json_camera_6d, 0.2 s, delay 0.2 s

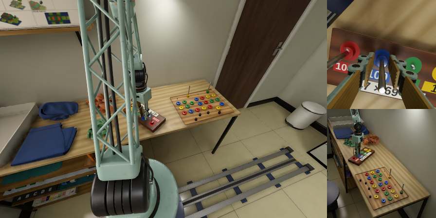R -147 46 902, 0 72 69, -84 -37 39, 35. Base. Head -108 44. Camera 727, 0 -72 -69
{"arm": {"position": [-0.147, 0.046, 0.902], "rotation": [-0.540, 0.580, -0.609, -0.842, -0.374, 0.389], "gripper": 0.035}, "base": [0.000, 0.000, 0.000], "head": [-1.883, 0.767]}

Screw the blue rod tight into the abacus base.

{"arm": {"position": [-0.147, 0.046, 0.902], "rotation": [-0.199, 0.677, -0.708, -0.980, -0.136, 0.145], "gripper": 0.019}, "base": [0.000, 0.000, 0.000], "head": [-1.882, 0.767]}
